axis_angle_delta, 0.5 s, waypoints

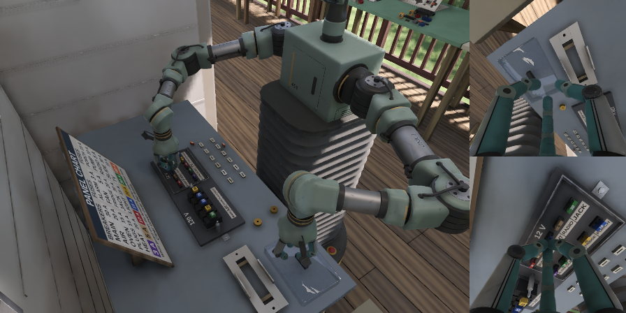R 560 -145 59, -1 0 -100, -100 -8 1, 1, tips 0 -8 147, 7 4 148, -8 5 147. L 404 398 159, 0 0 -100, 100 7 0, 27, tips 0 22 147, 19 -11 147, -19 -11 147. Base. Camera 726 704 901, -33 -64 -69, -89 46 -1

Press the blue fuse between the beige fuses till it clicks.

right position: 0.0 -0.2 -2.5; rotation: -0.02 -1.00 -0.05 0.3; gripper: 0.0; thumb: 0.0 0.6 -0.3; index: -0.7 -0.4 -0.4; middle: 0.6 -0.4 -0.3
left position: -0.1 -0.1 0.1; gripper: 2.7; thumb: 0.0 0.0 0.0; index: 0.0 0.0 0.0; middle: 0.0 0.0 0.0
base: 0.0 0.0 0.0
